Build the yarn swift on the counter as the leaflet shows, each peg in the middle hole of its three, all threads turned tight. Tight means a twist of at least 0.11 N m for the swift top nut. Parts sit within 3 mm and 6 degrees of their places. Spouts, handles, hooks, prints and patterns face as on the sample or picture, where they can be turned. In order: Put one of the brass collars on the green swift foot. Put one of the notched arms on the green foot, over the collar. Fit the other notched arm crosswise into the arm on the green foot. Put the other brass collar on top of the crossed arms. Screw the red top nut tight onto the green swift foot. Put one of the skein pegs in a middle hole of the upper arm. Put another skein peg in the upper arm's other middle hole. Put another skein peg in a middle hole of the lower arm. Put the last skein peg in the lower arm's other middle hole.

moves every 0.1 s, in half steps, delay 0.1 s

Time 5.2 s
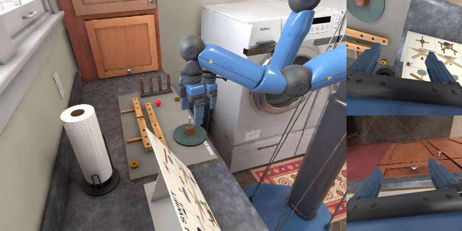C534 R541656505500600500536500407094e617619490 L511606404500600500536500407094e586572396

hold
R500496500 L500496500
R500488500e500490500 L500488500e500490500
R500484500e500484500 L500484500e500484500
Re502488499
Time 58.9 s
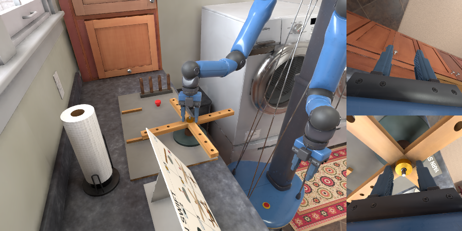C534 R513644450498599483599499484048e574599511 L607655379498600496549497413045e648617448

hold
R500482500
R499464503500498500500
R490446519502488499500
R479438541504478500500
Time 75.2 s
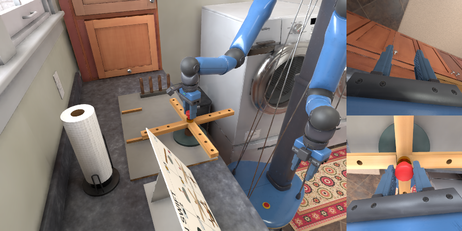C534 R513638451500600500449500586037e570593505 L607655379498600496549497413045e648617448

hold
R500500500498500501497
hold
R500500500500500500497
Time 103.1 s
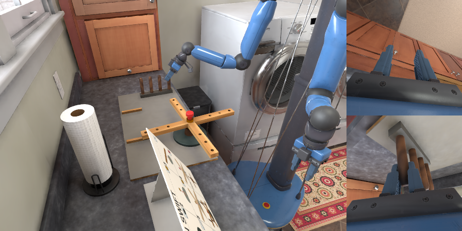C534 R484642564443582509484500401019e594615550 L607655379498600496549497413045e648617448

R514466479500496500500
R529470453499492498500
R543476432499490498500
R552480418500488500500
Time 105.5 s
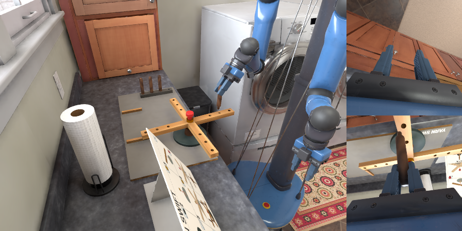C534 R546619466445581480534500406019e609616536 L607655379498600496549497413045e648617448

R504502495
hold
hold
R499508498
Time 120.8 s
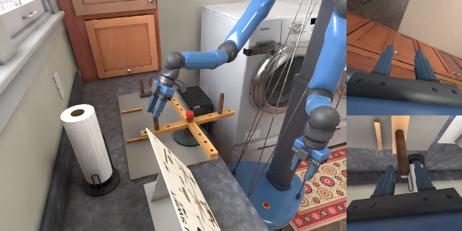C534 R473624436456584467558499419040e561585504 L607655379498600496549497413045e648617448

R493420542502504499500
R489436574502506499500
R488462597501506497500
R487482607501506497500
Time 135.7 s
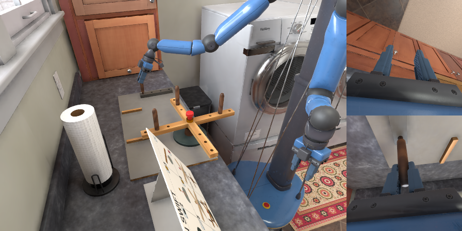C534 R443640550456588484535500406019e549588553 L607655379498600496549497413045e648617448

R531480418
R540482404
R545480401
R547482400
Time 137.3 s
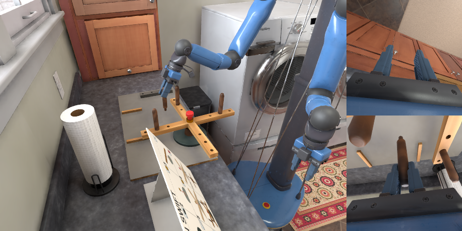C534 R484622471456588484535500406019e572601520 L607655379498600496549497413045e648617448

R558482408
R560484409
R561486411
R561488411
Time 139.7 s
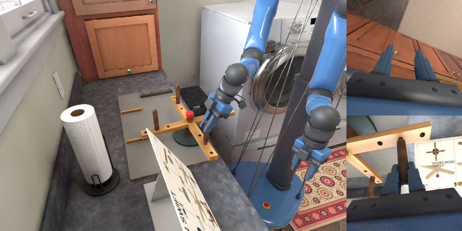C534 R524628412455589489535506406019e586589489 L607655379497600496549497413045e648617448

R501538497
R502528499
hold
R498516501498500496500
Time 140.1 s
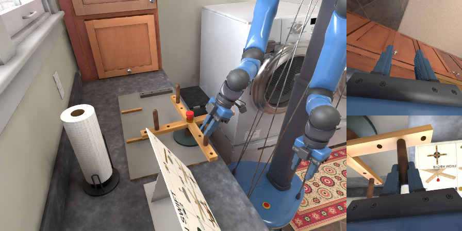C534 R524631412453588490535508407019e586589488 L607655380497600495549497413045e648617448

R497502504494500494500
R497490506490500494500
R497480511487500493500
R497478511486500494500
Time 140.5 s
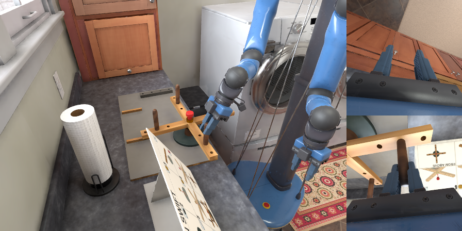C534 R524630413455589487536504407019e586591490 L607655379498600496549497413045e648617448

R498480508489500497500
hold
R501496502
hold
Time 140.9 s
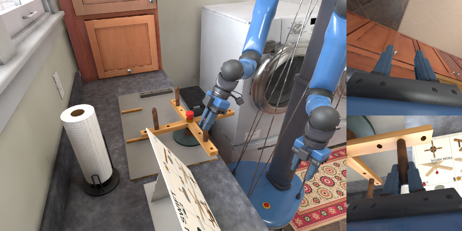C534 R523626414458589480536496407019e585593494 L607655379498600496549497413045e648617448

hold
R504504498504500503531
R504508495507500505500
R504506495506500506500
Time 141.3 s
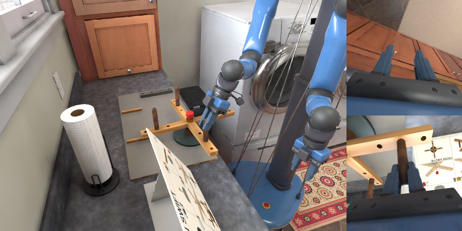C534 R524627414457589481536497407019e586593493 L607655379498600496549497413045e648617448

hold
hold
hold
hold
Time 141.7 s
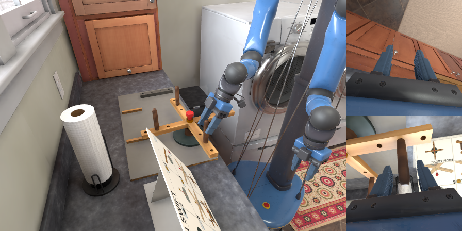C534 R524628413455588483536501407050e587593492 L607655379498600496549497413045e648617448

hold
R501484502500500500540
R501466502500502500540
R498442508499504498540
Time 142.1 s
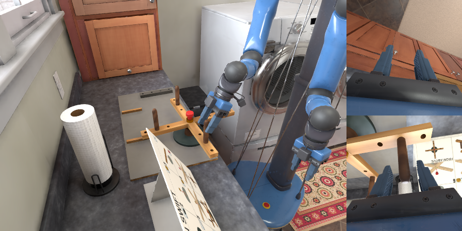C534 R524625414455588483535500407050e586593492 L607655379498600496549497413045e648617448

R493428524499506498540
R482436555499508498528
R474456584498512496500
R469474600500512496500
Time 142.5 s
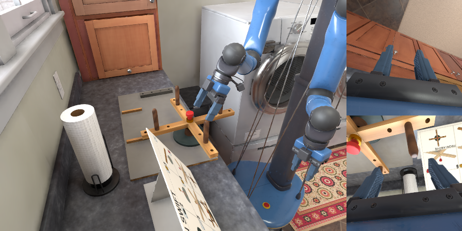C534 R522612422455588485531499405094e584592493 L607655379497600496549498413045e648617448

R467484604500514496500
R468492605498514496500
R468496605498514496500
R469498603498514496500
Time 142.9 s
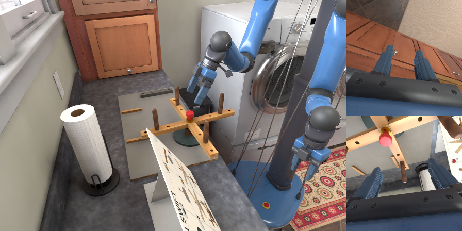C534 R515609442456589487522497403094e582598503 L607655379498600496549497413045e648617448

R469500603498514496500
R467502604498514496500
R467504604498512496500
R467506604499512498500
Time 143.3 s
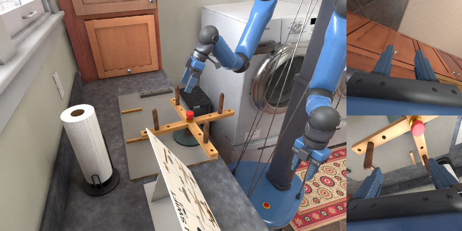C534 R507608467458590490511494401094e580603514 L607655379497600496549497413045e648617448

R469506603499514498500
R469508603498514496500
R469510603498514496500
R469512603497514499500
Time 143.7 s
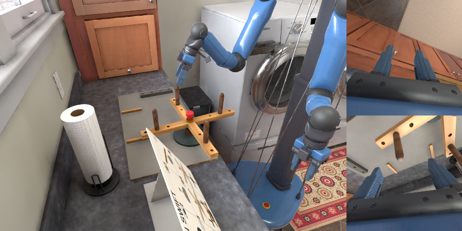C534 R501610487459591492502492400094e578606525 L607655379497600496549497413045e648617448

R468514601497514499500
R469518600498514496500
R469520600498512496500
R469524600497512499500
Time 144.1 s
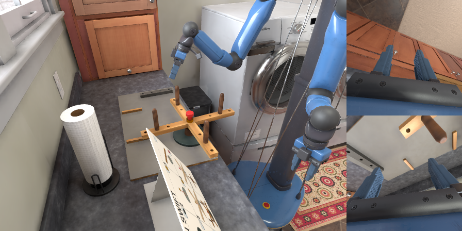C534 R494614512460592494490490401094e577608534 L607655379497600496549497413045e648617448

R470530597497514499500
R473542587499514498500
R478548570497512499500
R487546543497508499500
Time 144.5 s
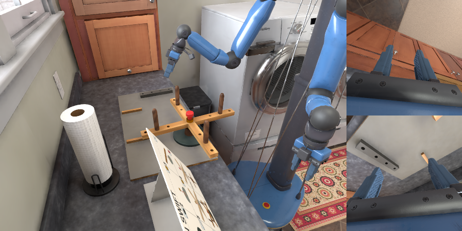C534 R487622532461592496481488403094e578609542 L607655379497600496549497413045e648617448

R495538521500506500500
R498522505
hold
R502498499500500500500
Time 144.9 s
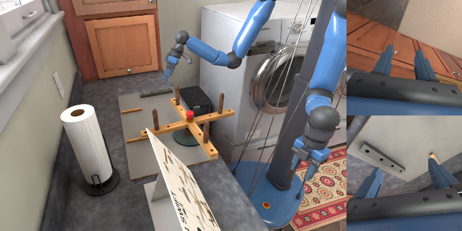C534 R486629537461592497477487403094e580610544 L607655379498600496549497413045e648617448

hold
hold
hold
hold
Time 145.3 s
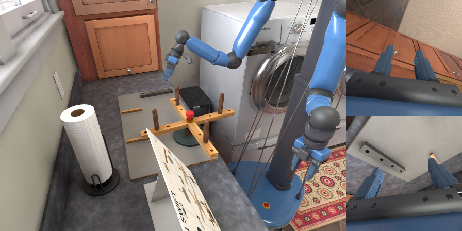C534 R486628537461592497477487403094e580610544 L607655379498600496549497413045e648617448

hold
hold
hold
hold
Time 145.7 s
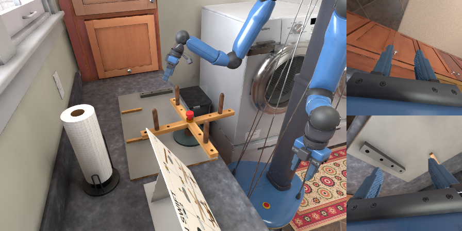C534 R486628536461592497477487403094e580610544 L607655379498600496549497413045e648617448

hold
hold
hold
hold
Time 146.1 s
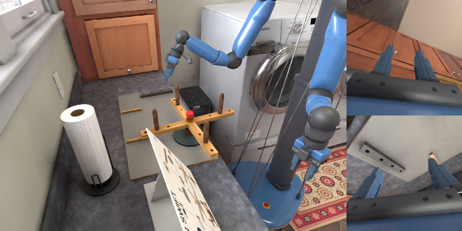C534 R486628536461592497477487403094e580610544 L607655379498600496549497413045e648617448

done
